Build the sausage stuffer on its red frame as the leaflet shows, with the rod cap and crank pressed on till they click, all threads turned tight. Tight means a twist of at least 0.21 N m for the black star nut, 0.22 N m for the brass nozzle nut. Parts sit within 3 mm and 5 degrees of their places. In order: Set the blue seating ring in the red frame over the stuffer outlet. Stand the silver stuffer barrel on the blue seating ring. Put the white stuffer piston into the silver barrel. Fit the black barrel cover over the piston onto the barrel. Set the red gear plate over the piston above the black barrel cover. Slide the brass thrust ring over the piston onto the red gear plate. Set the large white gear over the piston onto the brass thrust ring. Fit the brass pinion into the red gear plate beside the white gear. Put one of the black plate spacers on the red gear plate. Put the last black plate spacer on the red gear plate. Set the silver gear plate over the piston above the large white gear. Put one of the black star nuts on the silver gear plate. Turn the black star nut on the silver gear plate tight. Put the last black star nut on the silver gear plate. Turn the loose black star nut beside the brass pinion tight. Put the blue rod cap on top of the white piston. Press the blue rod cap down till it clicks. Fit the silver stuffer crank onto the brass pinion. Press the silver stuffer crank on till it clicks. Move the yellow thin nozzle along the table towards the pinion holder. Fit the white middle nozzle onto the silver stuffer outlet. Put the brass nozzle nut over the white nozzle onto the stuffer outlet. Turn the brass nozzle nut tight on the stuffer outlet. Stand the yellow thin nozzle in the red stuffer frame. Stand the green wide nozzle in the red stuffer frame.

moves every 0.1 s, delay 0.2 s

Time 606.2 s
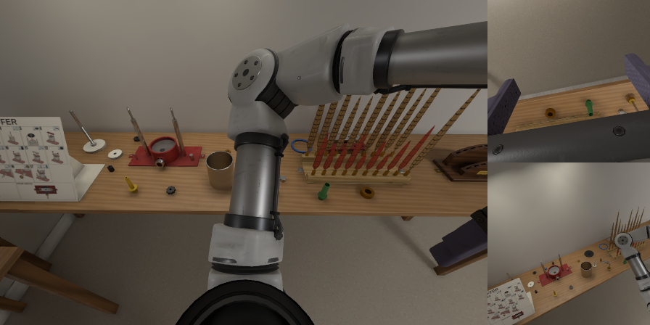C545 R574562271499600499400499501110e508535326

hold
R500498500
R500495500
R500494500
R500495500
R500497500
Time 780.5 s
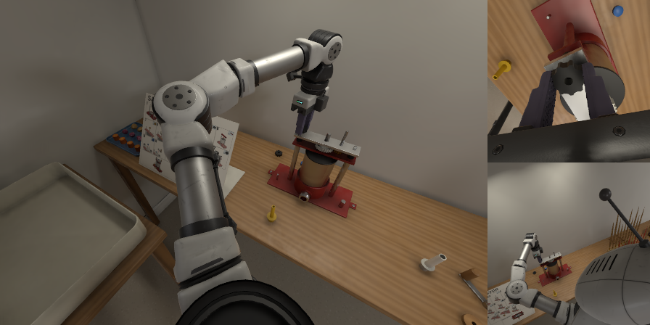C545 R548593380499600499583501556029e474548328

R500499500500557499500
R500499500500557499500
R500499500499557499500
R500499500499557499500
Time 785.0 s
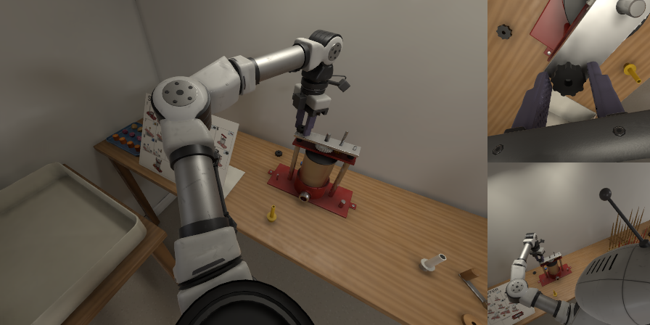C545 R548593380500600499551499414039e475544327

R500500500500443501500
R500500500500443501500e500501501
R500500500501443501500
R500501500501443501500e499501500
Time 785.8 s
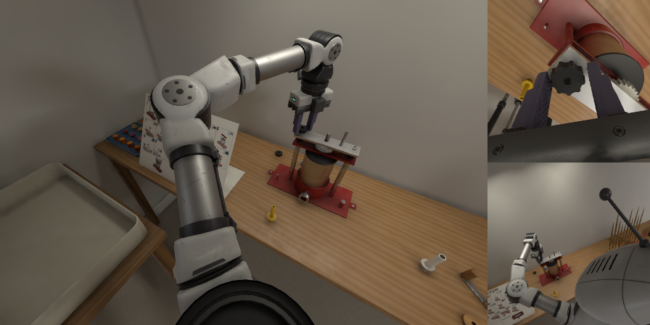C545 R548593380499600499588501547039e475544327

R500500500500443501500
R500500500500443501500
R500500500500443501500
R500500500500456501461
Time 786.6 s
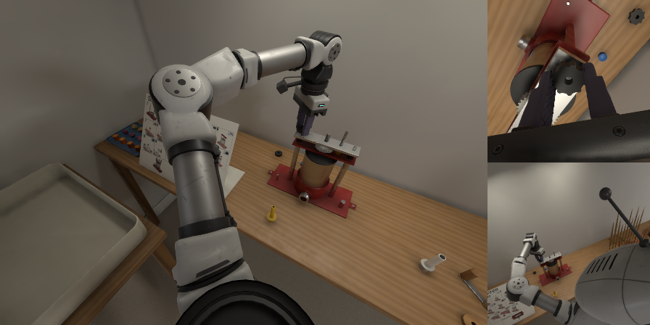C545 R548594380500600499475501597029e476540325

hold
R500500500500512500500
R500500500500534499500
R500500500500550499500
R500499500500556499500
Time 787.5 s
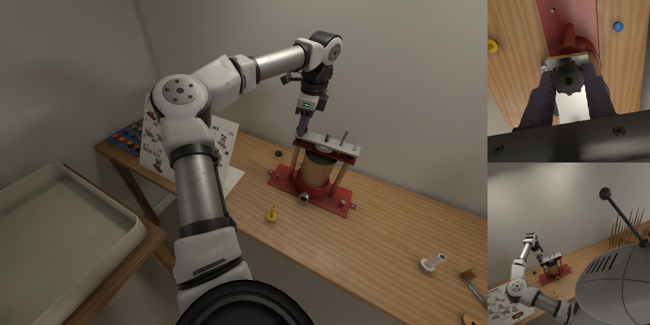C545 R548594380499600499562501578029e474546328

R500499501500557499500
R500499501500557498500
R501499501500557498500
R501499501500557499500
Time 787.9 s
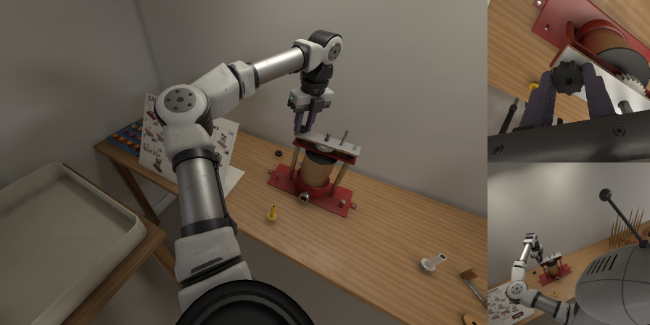C545 R547593380499600499600501508029e474550329

R501499501500557499500
R501499501499557498500
R501499501499557498500
R501499501499557499500e500499500
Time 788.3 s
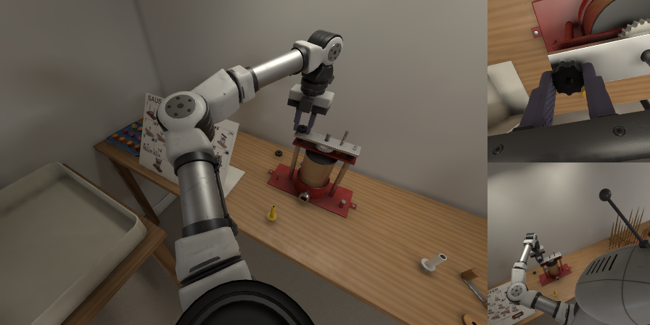C545 R547593380499600499574501433029e474554330

R501499501499557499500
R502499501499557499500
R502499500499557499500
R502499500499557499500e501494498
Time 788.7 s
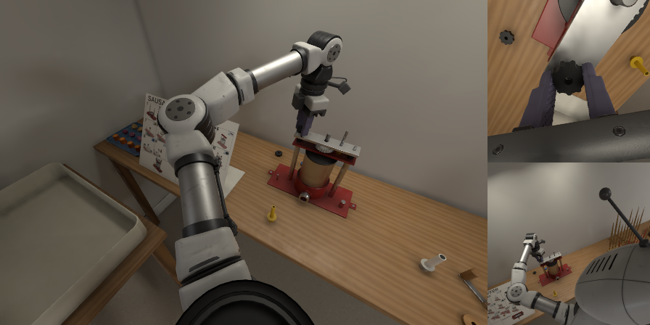C545 R547594380499600499501500400029e474555331

R502499500499557499500
R501499500499557499500
R501499500499557499500
R501499499499557499500e501497500
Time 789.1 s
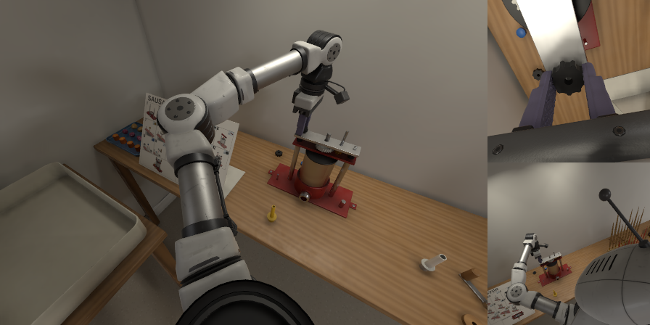C545 R547593380499600500428499431029e474555331

R501499499499557499500e500492498
R501498499500557499500
R501498499500557499500
R501498499499557499500
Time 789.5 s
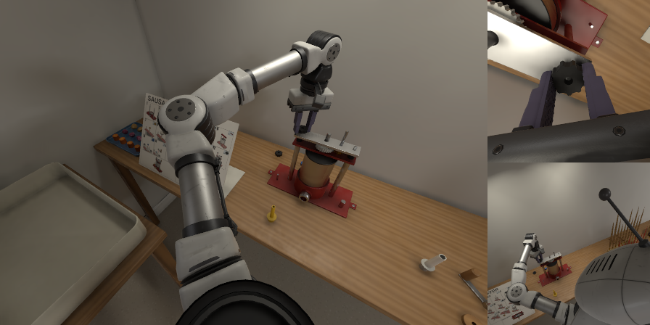C545 R547594380499600499400499505029e474554330

R500498499499544499500
R500498500499523499500
hold
hold
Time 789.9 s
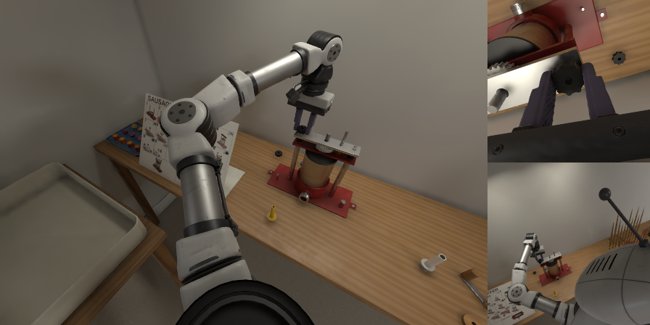C545 R548594380499600499426500568029e474557331

hold
R500498500500499500510
hold
hold
hold
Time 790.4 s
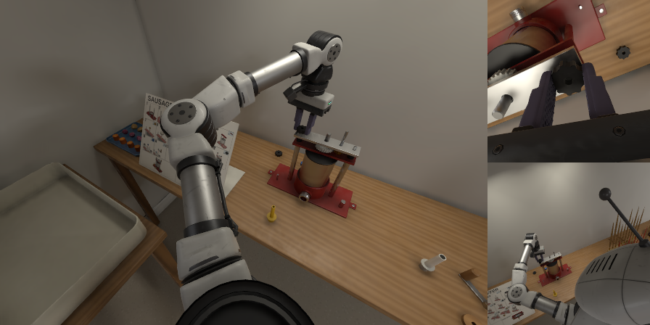C545 R548594380499600499428500569029e474557331

hold
hold
R500501499500488500500
R500502499500467500500
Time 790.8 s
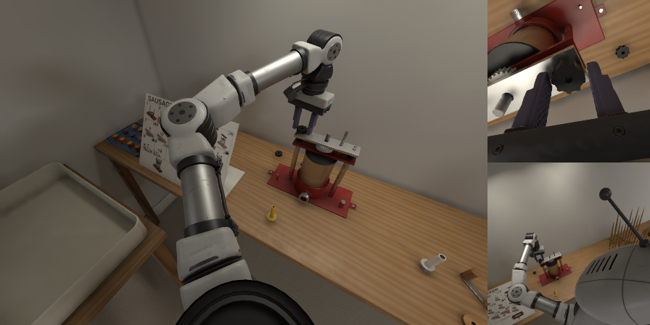C545 R548593380499600499427500569039e475556331

R500502499500450500500
R500501500500444500500
R500500500500443501500
R500500500500443501500
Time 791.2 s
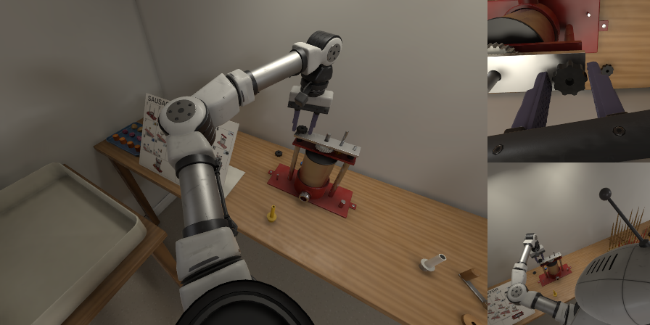C545 R548594380500600499401500515039e474555331

R500500500500443500500
R500500500500443500500
R500500500500444501500
R500500500500444501500
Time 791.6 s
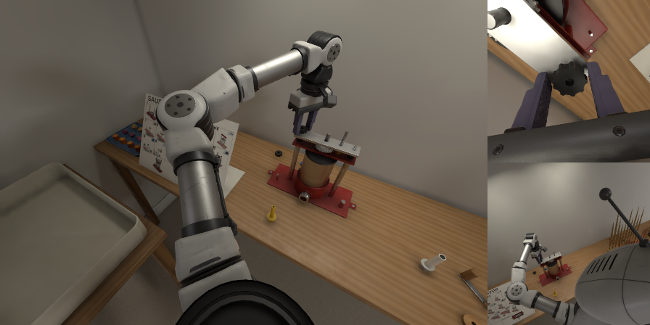C545 R548594380500600499422499438039e474551329

R500500500501443501500
R500500500501443501500
R500499500500443500500
R500500500500443500500
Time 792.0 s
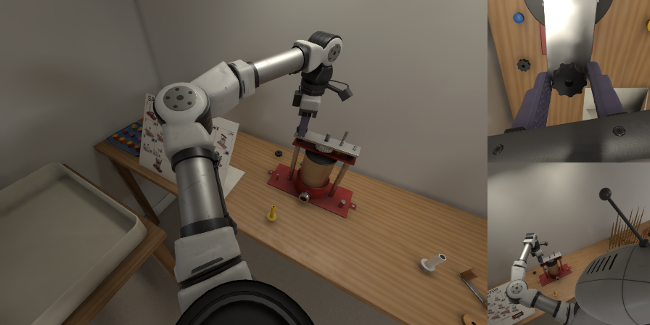C545 R548594380499600499492499400039e475547328

R500500500501443500500e500497499
R500500500501444501500
R500500500500444501500e500500500
R500500500500443501500e500502501
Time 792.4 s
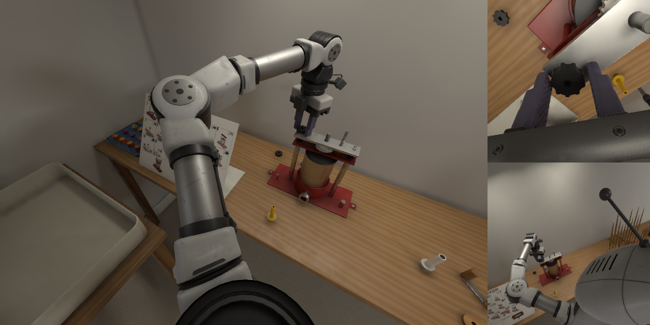C545 R548594380500600499559499419039e475544327

R500500500500443500500
R500500500500443500500e500498499
R500499500501443501500e499502500
R500500500501443501500
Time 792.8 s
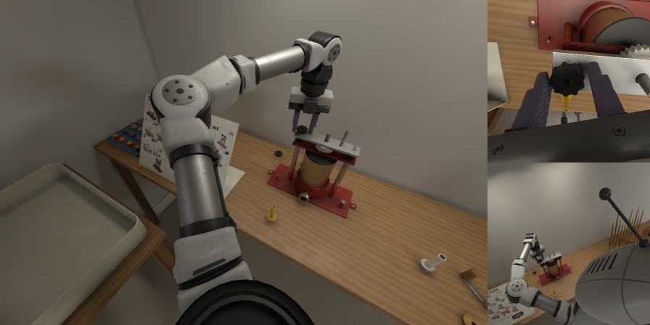C545 R548594380500600499599500488039e475544327

R500500500500443501500e501501501
R500500500500443501500e500502501
R500500500500444500500
R500500500500444501500e500501500
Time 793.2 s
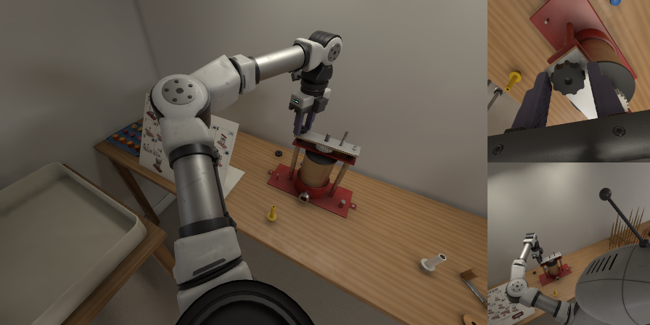C545 R548594380499600499569501572039e475545327

R500500500500443501500
R501501500500443501500e501496498
R500500500501455501461
R500499500500477500500
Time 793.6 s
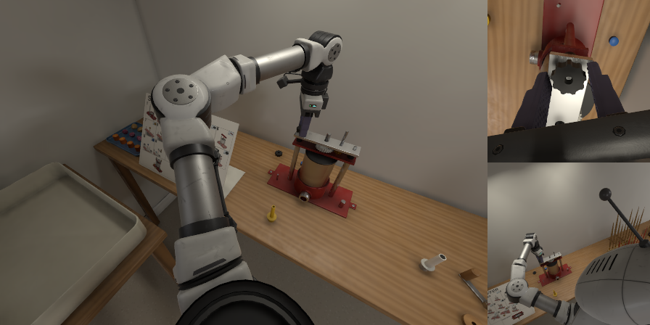C545 R548594380499600499495501600039e475543327

R499500500
hold
hold
hold
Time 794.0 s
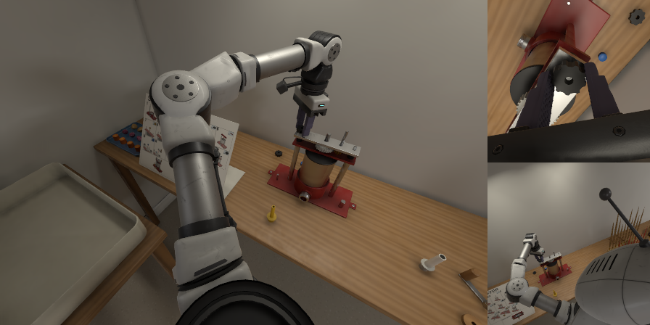C545 R548594380500600499475501597029e475542326

R500500499500512500500
R500500499500534500500
R500500499500551500500
R500500500500557499500
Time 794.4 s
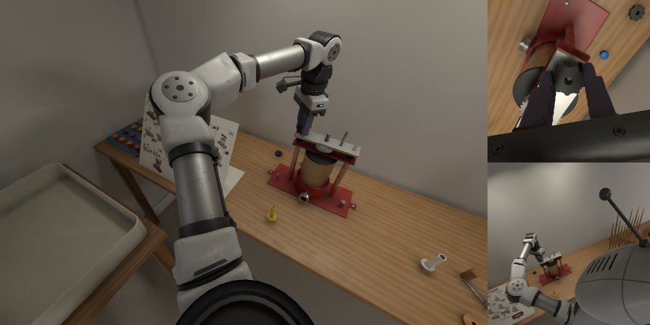C545 R548594380499600499496501600029e475543327

R500500500500557499500
R500500500500557499500
R500500500500557499500
R500499500500557499500
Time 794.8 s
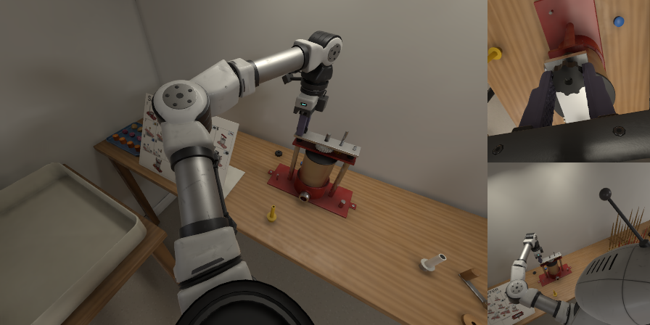C545 R548594380499600499570501571029e474548328

R500499500499556499500
R500499501499557499500
R501499501499557498500e500513504
R501499501500557498500
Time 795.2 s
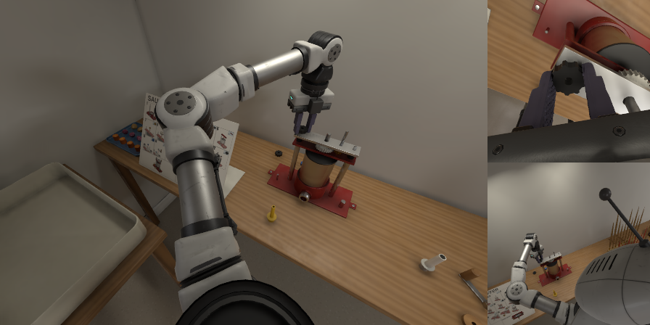C545 R547594380498600499600502498029e474551330

R501499501500557498500
R501499501500557498500e499500500
R501499500499557499500
R501499500499556499500e500501500
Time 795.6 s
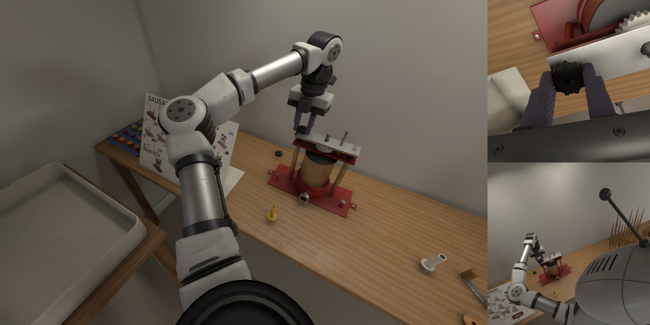C545 R547594380499600499567500425029e474555331

R501499500499557499500
R501499500499557499500e501500500
R501499500499557499500e501495499
R501499500499557499500
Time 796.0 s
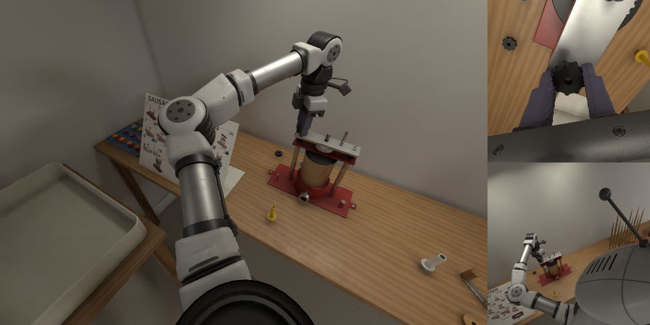C545 R547594380499600500491500400029e474555331

R501499500499557499500
R501499499499557499500e501501501
R501499499499557500500e501492498
R501499499499557500500
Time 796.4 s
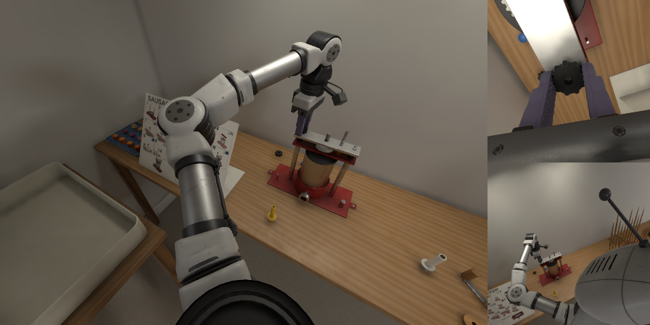C545 R547594380500600499421499438029e474555331

R501499499499557500500
R501499499499557499500
R501499499499557499500
R500499499499557499500
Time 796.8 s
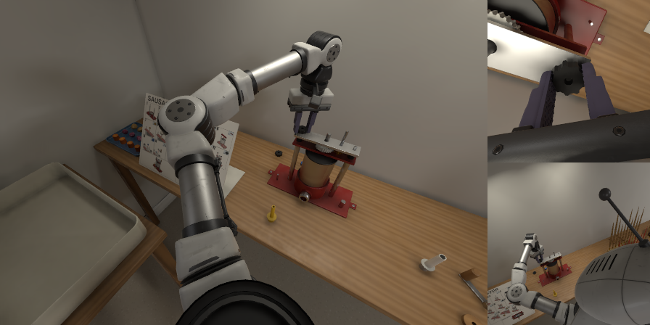C545 R548594380499600499400499505029e474555330

R500499499499545499500
R500499499499523499500
hold
hold
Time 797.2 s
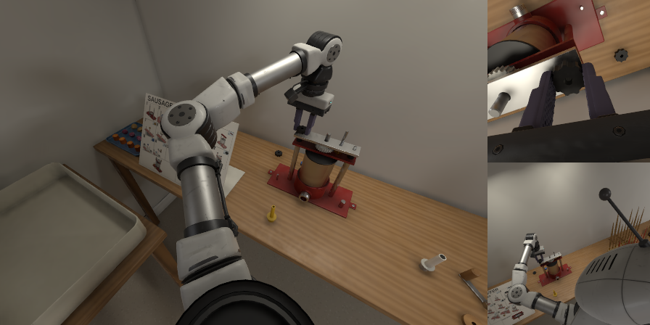C545 R548594380499600499427500569029e474558331

R500499499499500500510
hold
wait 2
R500499500
hold
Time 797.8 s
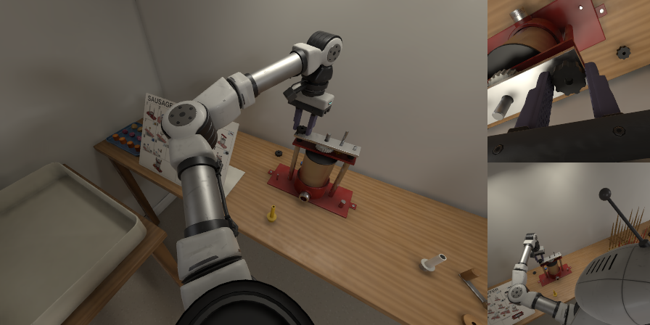C545 R548594380499600499428500569039e474558332

R500500500500496500500
R500501500500478500500
R500501500500459500500e498484495
R500501500500449500500
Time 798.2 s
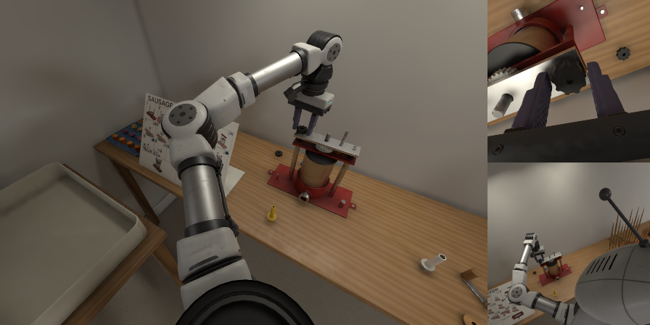C545 R548594380499600499424500565039e475558332

R500499500501446501500
R500500500500446501500
R500500500500446500500e500488496
R500500500500446500500e499492497
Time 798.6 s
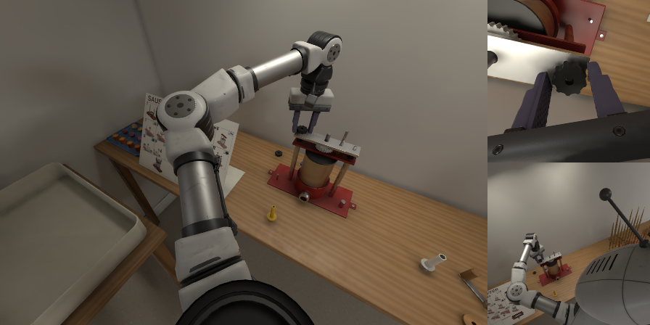C545 R548594380499600499401499489039e474551330

R500500500500446501500
R500501500500446501500
R500500500501446501500
R500499500501446500500
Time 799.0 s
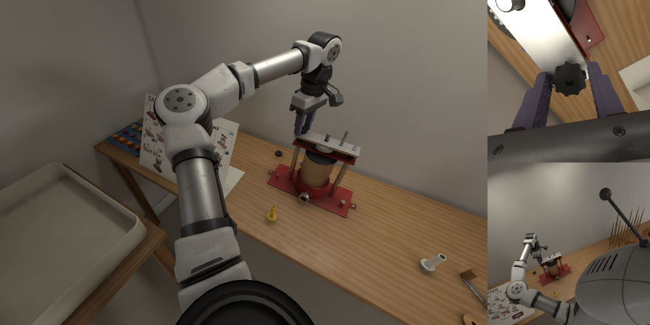C545 R548594380499600498437498422039e474548328

R500500500500446500500
R500500500500446500500
R500500500500446501500e501496498
R500500500500446501500e499504501
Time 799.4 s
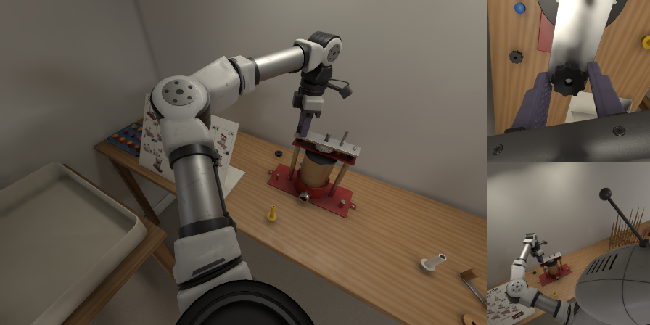C545 R548594380500600499510499401039e475543327

R500501500500446501500e499506502
R500500500501446501500
R501499499501446501500e500500500
R500499500501446500500e499502501
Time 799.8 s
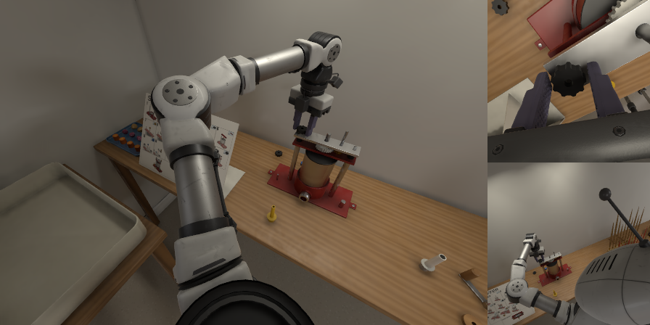C545 R548594380499600499577500436039e475544327

R500501500500446500500
R499501501500446501500e500502501
R501499500500446501500
R501500500500446500500e501497499
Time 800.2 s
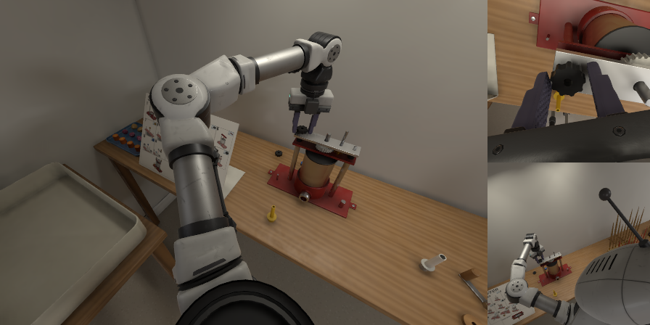C545 R548594380499600499600500499039e475544327

R500500500501446501500e499502500
R499500500501446501500
R500500500500449500461
R500500500500467500500
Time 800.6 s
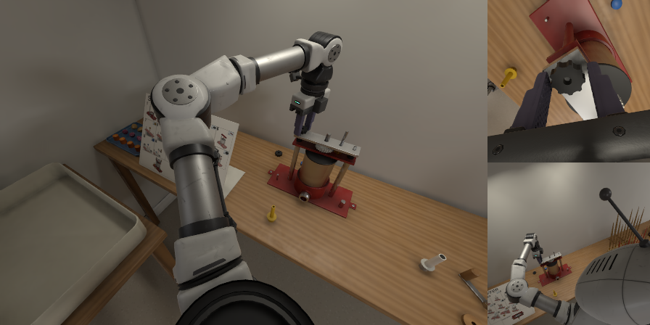C545 R548594380499600499565501576039e475544327

hold
hold
hold
R500500500500500500500
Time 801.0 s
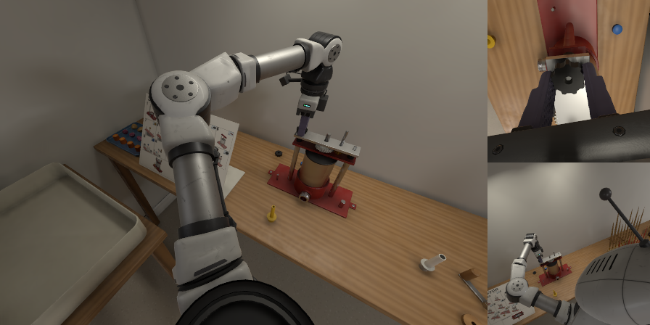C545 R548594380500600499540501592029e475542326

R500500500500504500500
R500500500500522500500
R500500500500542500500e498513505
R500500500499553499500
R500500501499556499500
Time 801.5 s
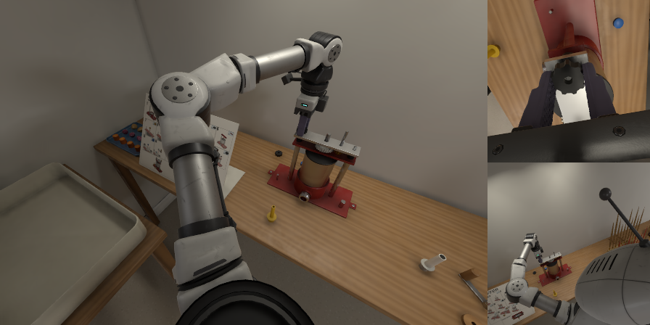C545 R548594380499600499566501575029e474545327

R500500501500556499500
R500500501500556499500
R501500501500556499500
R501500501500556499500
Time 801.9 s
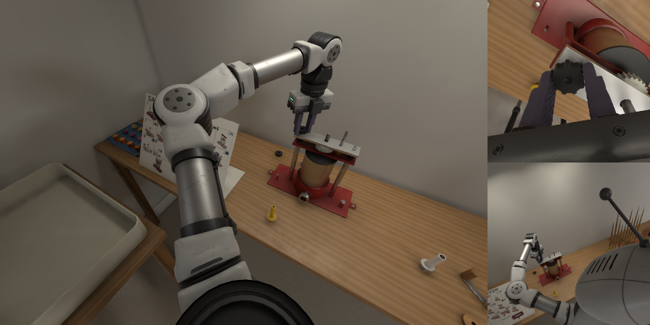C545 R547594380499600499599501515029e474549329

R501500501500555498500
R501500501499555498500
R502500501499556498500
R502500501499556499500
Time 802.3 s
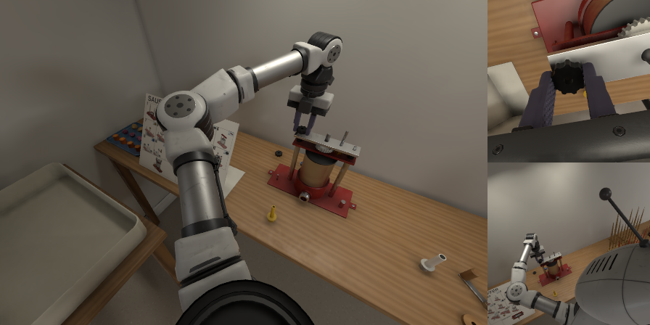C545 R547594380499600499580501440029e474552330

R502500501499556498500e501503501
R502500501499556498500e500498499
R502499500499556499500
R502499500499556499500
